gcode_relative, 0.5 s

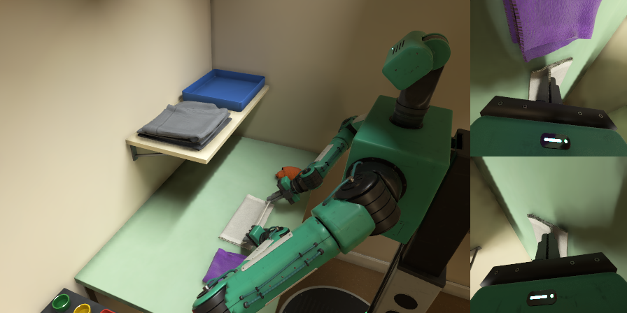R 450 -112 36, 69 33 -64, -65 -10 -75, 2. L 422 140 34, 72 -21 -65, 68 12 72, 3. Base. Camera 63 836 953, 43 -71 -56, -85 -53 2

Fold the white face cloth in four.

T1 G91 G1 X-2.0 Y-0.7 Z0.0 A0.2 B-0.5 C0.0 S0.0
T2 G91 G1 X-1.0 Y1.7 Z-0.8 A0.0 B0.0 C0.0 S0.6
